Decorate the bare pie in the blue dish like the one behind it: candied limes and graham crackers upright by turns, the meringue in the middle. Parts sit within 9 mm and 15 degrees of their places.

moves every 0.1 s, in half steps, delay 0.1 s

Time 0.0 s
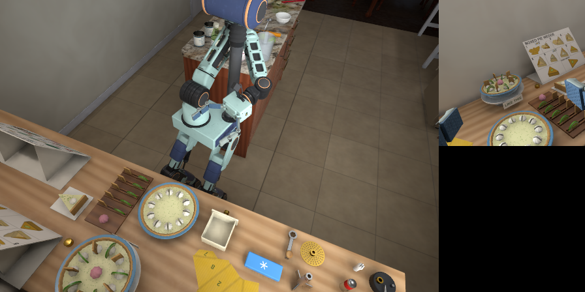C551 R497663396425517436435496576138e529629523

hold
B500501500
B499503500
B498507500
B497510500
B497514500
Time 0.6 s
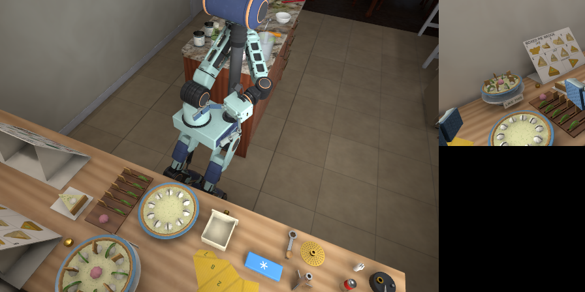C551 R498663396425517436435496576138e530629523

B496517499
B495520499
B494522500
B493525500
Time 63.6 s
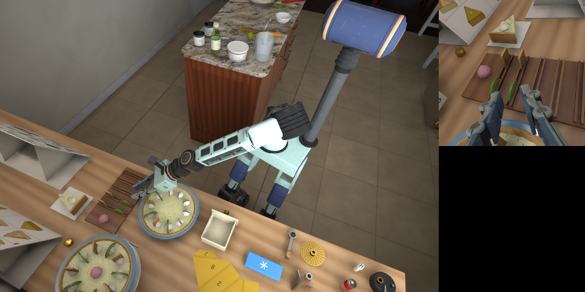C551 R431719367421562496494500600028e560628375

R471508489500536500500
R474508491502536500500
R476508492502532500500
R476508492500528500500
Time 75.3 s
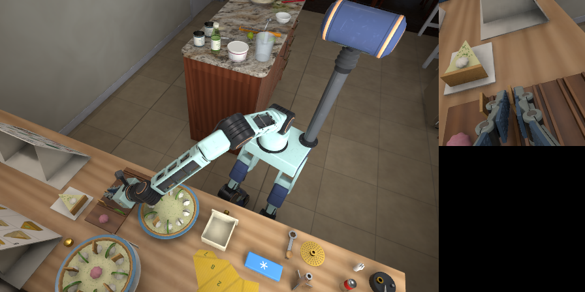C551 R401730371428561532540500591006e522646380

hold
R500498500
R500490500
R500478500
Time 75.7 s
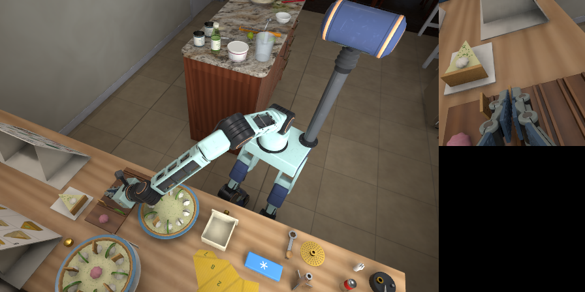C551 R401730371428561532540500591003e522646380

R500464500
R506452499500498500500
R527446491500492500500
R550446482500484500500
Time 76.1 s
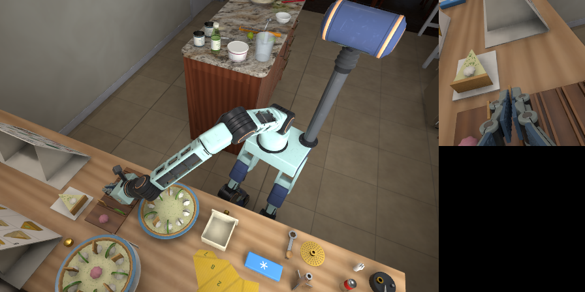C551 R402721371427561531539500592003e523641382

R569454476502478500500
R582466474502474500500e582434513
R590474472500470500500
R593482474500470500500
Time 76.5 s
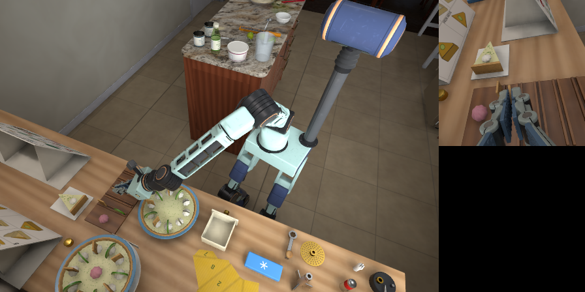C551 R418712365422560517521499598003e538627385

R592488482500472500500
R593490486500474500500
R598492491500472498500
R599496497502472498500
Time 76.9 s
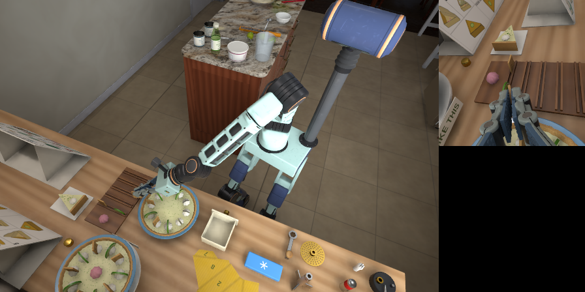C551 R439709361420560499499500600003e556616391

R595500506502476498500
R596504510500476500500
R594504514500476500500
R594506512500474500500
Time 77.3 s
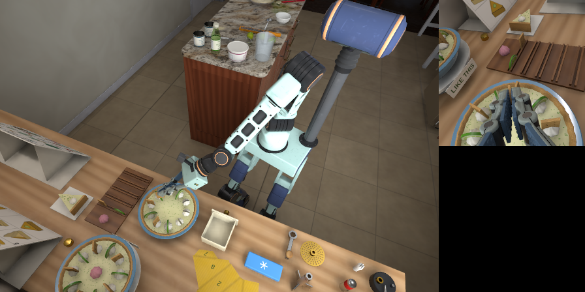C551 R461709362422561483479500598003e569607404

R584510512500476500500
R571514511500480500500
R546524507500488500500
R523532504500494500500
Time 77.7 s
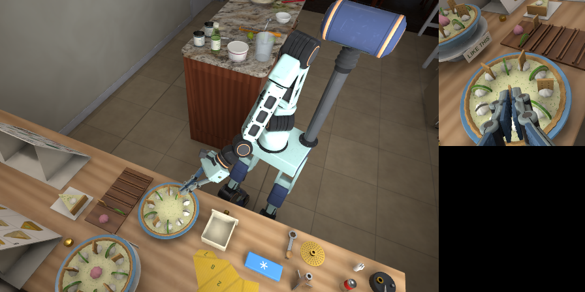C551 R479712365426561470463500593003e569601424

R506530501
R500520500
R500510500
hold
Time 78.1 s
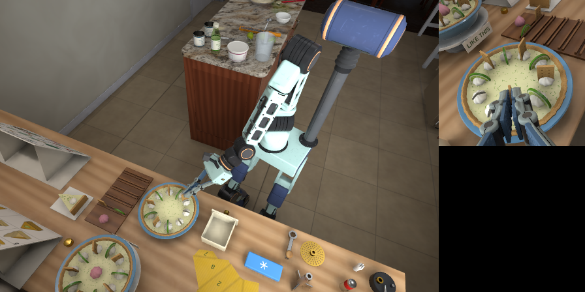C551 R480718365427561469461500592003e569602419

hold
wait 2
R498498500
hold
hold
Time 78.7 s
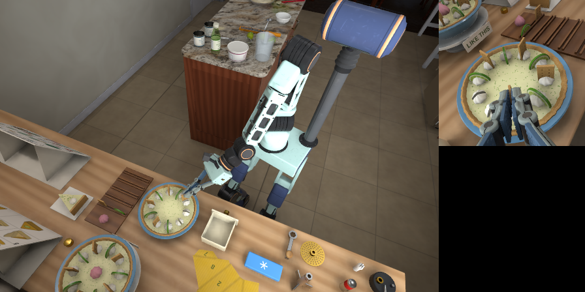C551 R480717365427561469461500592003e569602419

hold
R500506498
R499512496
R499516496500500502500
R500518498
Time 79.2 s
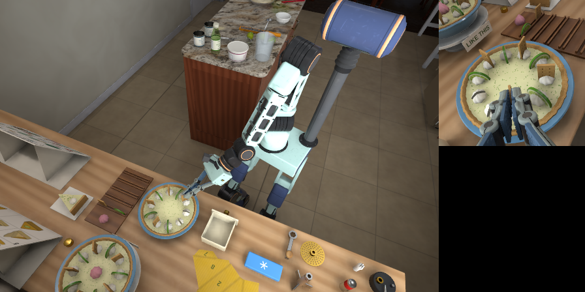C551 R480719365427561469461500592003e569603417

R502518500
R500516502
R500510500
R500506500502500500510
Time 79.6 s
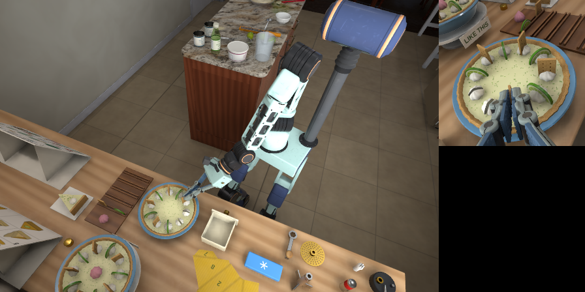C551 R480722364426560469461500592003e568604411

R500502500502500500508
R500500500
hold
R500498500
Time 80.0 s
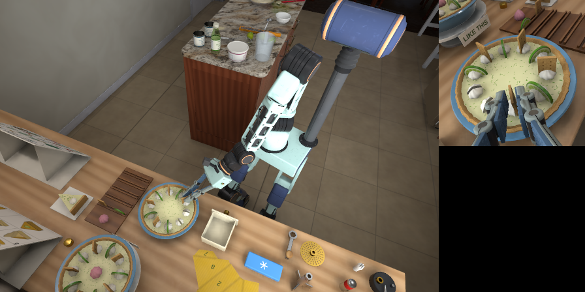C551 R480723364426560469461499592014e568605410

R500490500
R498480500
R487470498500504500500
R473464495500508500514
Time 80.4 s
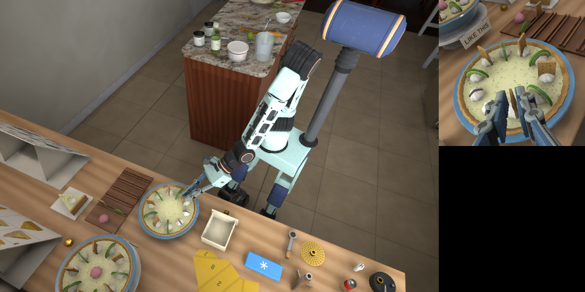C551 R480720364426560470461499592014e568604413

R451466489500516500500
R432474487500524500500
R422482485500530500500
R414486486498532500500e506538405
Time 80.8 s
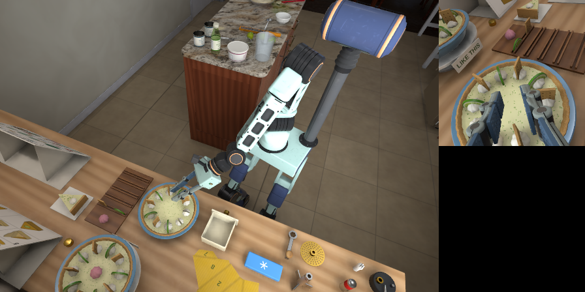C551 R467713362423561481475499597028e570604411

R411490483498532500500e481542414
R407494483500534502500e452540432
R405502484500536500500
R405508484498534500500
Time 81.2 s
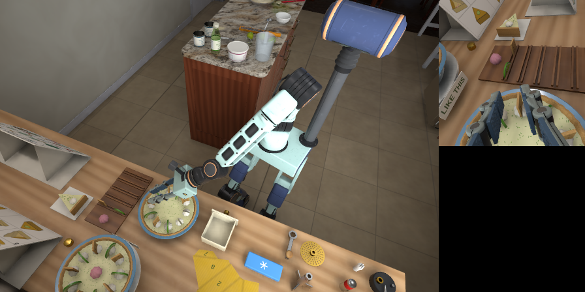C551 R448712359420560501501499600028e565613392

R407514485498534500500
R409520485500534500500
R416526486500530500500
R426530488498526502500
